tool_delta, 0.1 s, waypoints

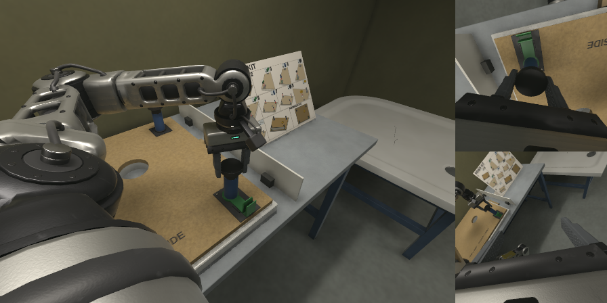R 362 98 -119, 0 58 81, 96 22 -16, 110. L 8 336 361, -1 100 0, -97 0 -25, 52. Base. Head 50 38. Camera 1235, 0 62 79, 100 0 0

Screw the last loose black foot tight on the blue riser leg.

R499500499 L499499500502499553490 B500500500
